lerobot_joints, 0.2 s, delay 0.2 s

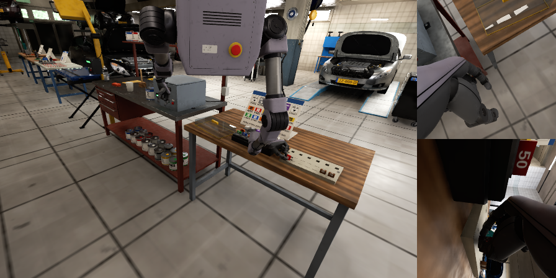R joints -25 5 67 -65 -80 74, 99 -476 30, -63 -57 -53, 59 -79 14, 0, tips 15 33 122, 21 52 120, 5 44 67, -12 41 59, -27 38 54. L joints 55 -1 32 6 -90 -46, 597 261 217, -46 34 -82, -51 65 57, 24, tips 15 -20 124, 23 -73 125, 5 -44 74, -11 -40 66, -27 -38 59. Torso joints 664. Base. Camera -794 148 631, 88 -15 -46, -15 -99 4
{"right_j1.pos": -24.9, "right_j2.pos": 5.1, "right_j3.pos": 67.4, "right_j4.pos": -65.3, "right_j5.pos": -79.6, "right_j6.pos": 74.0, "right_grip.pos": 0, "right_thumb_x.pos": 14.8, "right_thumb_y.pos": 33.4, "right_thumb_z.pos": 122.1, "right_index_x.pos": 21.0, "right_index_y.pos": 51.9, "right_index_z.pos": 120.4, "right_middle_x.pos": 5.0, "right_middle_y.pos": 43.5, "right_middle_z.pos": 66.5, "right_ring_x.pos": -11.6, "right_ring_y.pos": 41.4, "right_ring_z.pos": 58.5, "right_little_x.pos": -27.1, "right_little_y.pos": 37.6, "right_little_z.pos": 54.0, "left_j1.pos": 54.8, "left_j2.pos": -1.4, "left_j3.pos": 32.0, "left_j4.pos": 5.9, "left_j5.pos": -90.2, "left_j6.pos": -45.6, "left_grip.pos": 25, "left_thumb_x.pos": 14.5, "left_thumb_y.pos": -19.7, "left_thumb_z.pos": 124.0, "left_index_x.pos": 22.8, "left_index_y.pos": -72.7, "left_index_z.pos": 125.2, "left_middle_x.pos": 5.0, "left_middle_y.pos": -43.7, "left_middle_z.pos": 73.8, "left_ring_x.pos": -11.3, "left_ring_y.pos": -40.1, "left_ring_z.pos": 66.3, "left_little_x.pos": -27.1, "left_little_y.pos": -37.7, "left_little_z.pos": 59.5, "t1.pos": 663.8, "forward.pos": 0.0, "left.pos": 0.0, "turn_left.pos": 0.0}

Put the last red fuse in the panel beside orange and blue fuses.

{"right_j1.pos": -26.4, "right_j2.pos": 5.1, "right_j3.pos": 82.0, "right_j4.pos": -60.8, "right_j5.pos": -84.2, "right_j6.pos": 74.5, "right_grip.pos": 0, "right_thumb_x.pos": 15.8, "right_thumb_y.pos": 35.7, "right_thumb_z.pos": 122.3, "right_index_x.pos": 21.2, "right_index_y.pos": 52.2, "right_index_z.pos": 121.6, "right_middle_x.pos": 5.0, "right_middle_y.pos": 44.6, "right_middle_z.pos": 62.6, "right_ring_x.pos": -11.6, "right_ring_y.pos": 42.8, "right_ring_z.pos": 55.0, "right_little_x.pos": -27.2, "right_little_y.pos": 38.9, "right_little_z.pos": 51.5, "left_j1.pos": 54.8, "left_j2.pos": -1.4, "left_j3.pos": 31.9, "left_j4.pos": 5.9, "left_j5.pos": -90.1, "left_j6.pos": -45.6, "left_grip.pos": 25, "left_thumb_x.pos": 14.4, "left_thumb_y.pos": -19.5, "left_thumb_z.pos": 124.0, "left_index_x.pos": 22.6, "left_index_y.pos": -72.8, "left_index_z.pos": 125.2, "left_middle_x.pos": 5.0, "left_middle_y.pos": -43.5, "left_middle_z.pos": 74.5, "left_ring_x.pos": -11.3, "left_ring_y.pos": -39.9, "left_ring_z.pos": 66.8, "left_little_x.pos": -27.0, "left_little_y.pos": -37.7, "left_little_z.pos": 58.8, "t1.pos": 664.1, "forward.pos": 0.0, "left.pos": 0.0, "turn_left.pos": 0.0}
